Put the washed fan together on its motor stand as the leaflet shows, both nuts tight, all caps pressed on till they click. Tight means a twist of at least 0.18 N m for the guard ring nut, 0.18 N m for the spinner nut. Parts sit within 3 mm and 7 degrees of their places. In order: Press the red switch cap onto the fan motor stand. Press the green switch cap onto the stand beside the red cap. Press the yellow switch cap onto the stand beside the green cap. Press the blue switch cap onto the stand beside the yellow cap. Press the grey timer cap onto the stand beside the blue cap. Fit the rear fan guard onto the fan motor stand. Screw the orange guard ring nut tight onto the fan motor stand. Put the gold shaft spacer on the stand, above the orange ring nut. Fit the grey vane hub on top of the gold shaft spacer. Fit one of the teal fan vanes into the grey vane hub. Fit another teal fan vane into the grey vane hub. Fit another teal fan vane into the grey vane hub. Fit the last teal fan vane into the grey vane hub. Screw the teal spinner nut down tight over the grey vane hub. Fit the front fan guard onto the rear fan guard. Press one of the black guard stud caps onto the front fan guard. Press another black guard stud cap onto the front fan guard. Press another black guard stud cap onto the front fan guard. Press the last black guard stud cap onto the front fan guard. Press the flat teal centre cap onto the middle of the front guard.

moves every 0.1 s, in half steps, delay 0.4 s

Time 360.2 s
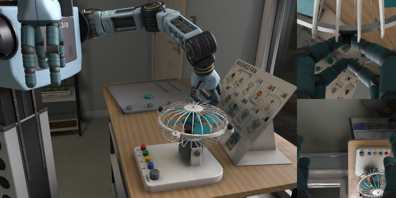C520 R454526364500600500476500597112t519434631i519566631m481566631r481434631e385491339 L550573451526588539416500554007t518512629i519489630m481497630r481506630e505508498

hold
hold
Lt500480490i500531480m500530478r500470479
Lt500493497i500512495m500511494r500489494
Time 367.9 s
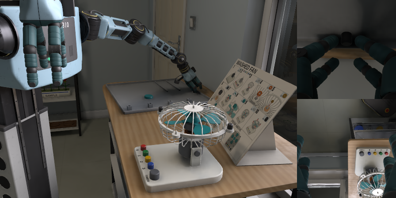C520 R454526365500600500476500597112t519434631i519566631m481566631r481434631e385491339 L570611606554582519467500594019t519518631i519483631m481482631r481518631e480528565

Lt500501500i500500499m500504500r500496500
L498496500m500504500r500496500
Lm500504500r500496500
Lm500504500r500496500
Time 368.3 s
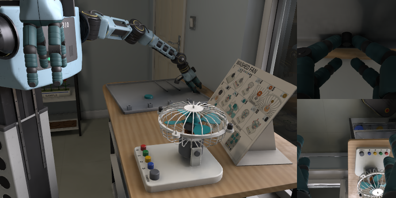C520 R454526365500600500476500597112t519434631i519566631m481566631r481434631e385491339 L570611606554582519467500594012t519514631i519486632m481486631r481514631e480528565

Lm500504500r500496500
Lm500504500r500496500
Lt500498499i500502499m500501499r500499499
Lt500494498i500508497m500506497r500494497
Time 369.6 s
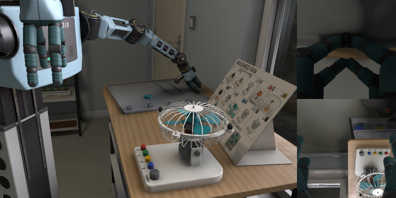C520 R454526365500600500476500597112t519434631i519566631m481566631r481434631e385491339 L570610606554582519467500594009t519513630i519487630m481494630r481506630e480528565

hold
L496472498
L495448493500502500500
L491424471500510498500
L484416442500520500500
L475416405500532498500
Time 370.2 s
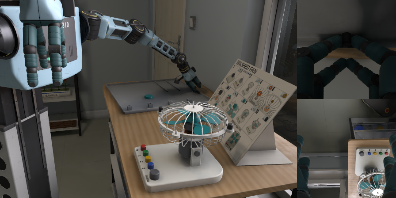C520 R454526365500600500476500597112t519434631i519566631m481566631r481434631e385491339 L570610606554582519467500594009t519513630i519488630m481494630r481506630e480528565

L471416372500542498500
L467420352500550498500
L464424340500556498500
L460430335498558500500
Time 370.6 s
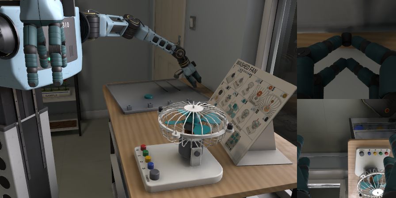C520 R454526365500600500476500597112t519434631i519566631m481566631r481434631e385491339 L568600601554582516472500596009t519513630i519488630m481494630r481506630e474522570

L459434331498560500500
L459436331498560500500
L459438329498560500500
L457440329498560500500
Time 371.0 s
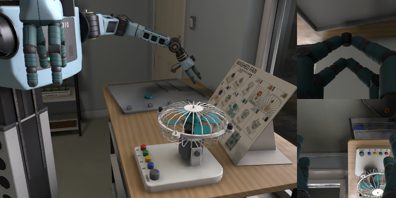C520 R454526365500600500476500597112t519434631i519566631m481566631r481434631e385490339 L564589580557582503496499600009t519513630i519488630m481494630r481506630e460521577

L457440329498560502500e504502498
L455442331500560502500e517502496
L455442329500562502500e529502493
L455446329500562502500
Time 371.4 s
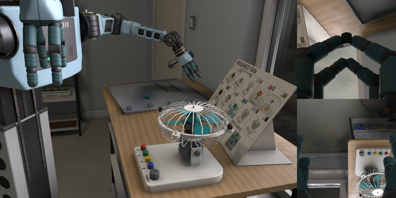C520 R454526364500600500476500597112t519434631i519566631m481566631r481434631e385490339 L558579554556582486526499597009t519513630i519488630m481494630r481506630e454520579

L455450327498562502500
L453454326498562502500
L453458326498562500500
L451464324498562500500
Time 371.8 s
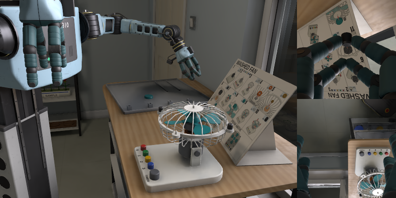C520 R454526364500600500476500597112t519434631i519566631m481566631r481434631e385490339 L552571529549582470554499584009t519513630i519488630m481494630r481506630e455521578

L451470324498562500500
L451476322498562502500
L451480322498562502500e604476428
L451484322498564502500e607476414
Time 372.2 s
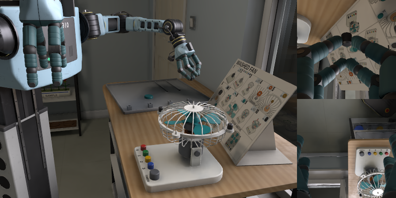C520 R454526364500600500476500597112t519434631i519566631m481566631r481434631e385491339 L545564503537582457577499564009t519513630i519488630m481494630r481506630e464519575

L449488322498564502500e604476404
L449490324498564500500e602480388
L449492324498562500500e595484377
L449494324498562500500e588490362
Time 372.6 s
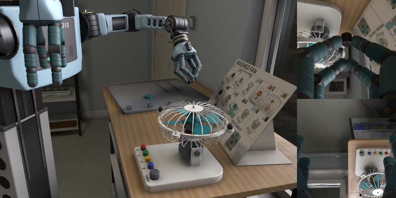C520 R454526364500600500476500597112t519434631i519566631m481566631r481434631e385491339 L538560476521582447593500537009t519513630i519488630m481494630r481506630e478516568

L449494324498562500500e580496347
L449494324498562502500e566502338
L449494324498562502500
L449500326498560502500
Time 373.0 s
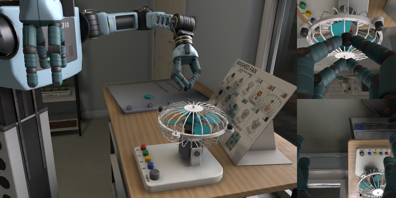C520 R454526364500600500476500597112t519434631i519566631m481566631r481434631e385491339 L531559450503582443600500505009t519513630i519488630m481494630r481506630e493513552

L450504332496558500500
L454518357496550500500
L461528386496540500500
L473542427498526500500
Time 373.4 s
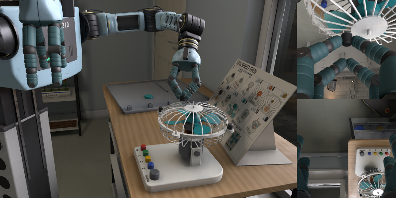C520 R454526364500600500476500597112t519434631i519566631m481566631r481434631e385491339 L524558424484583446596500473009t519513630i519488630m481494630r481506630e504512529

L484548462
L491540485
hold
L496510500498500500500
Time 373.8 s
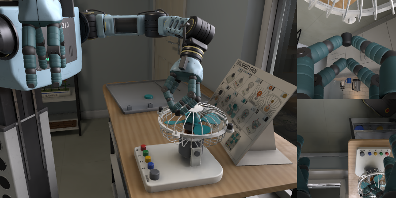C520 R454526364500600500476500597112t519434631i519566631m481566631r481434631e385491339 L518561403471582451586500449009t519513630i519488630m481494630r481506630e506515504

hold
hold
hold
hold
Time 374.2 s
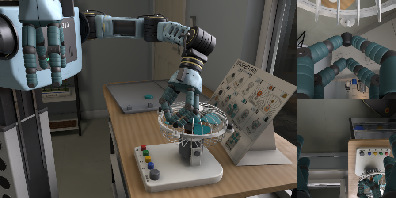C520 R454526364500600500476500597112t519434631i519566631m481566631r481434631e385491339 L517566399469582452584500446009t519513630i519488630m481494630r481506630e505519497

L500500504
L502502504498500500500
L503508506494500497500
L503510508
L503512508
L501512506498500498500
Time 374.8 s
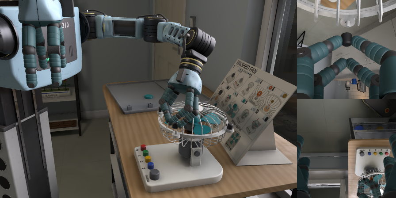C520 R454526364500600500476500597112t519434631i519566631m481566631r481434631e385491339 L516567399469582452584500446009t519513630i519488630m481494630r481506630e505519497

L500514504
L498514502
hold
hold
